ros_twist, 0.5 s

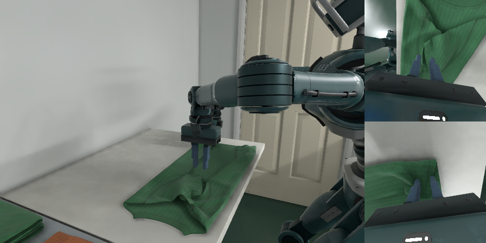R 564 -201 826, 10 0 -100, 1 -100 0, 25. L 428 268 915, 0 0 -100, 100 1 0, 22. Base. Camera 166 914 1226, 44 -87 -24, -89 -45 -1

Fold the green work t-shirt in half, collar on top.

right_twist: {linear: {x: -0.074, y: -0.002, z: -0.003}, angular: {x: 0.00, y: 0.00, z: 0.00}}
right_gripper: {position: 0.025}
left_twist: {linear: {x: 0.000, y: 0.000, z: 0.000}, angular: {x: 0.00, y: 0.00, z: 0.00}}
left_gripper: {position: 0.022}
cmd_vel: {linear: {x: 0.000, y: 0.000}, angular: {z: 0.000}}
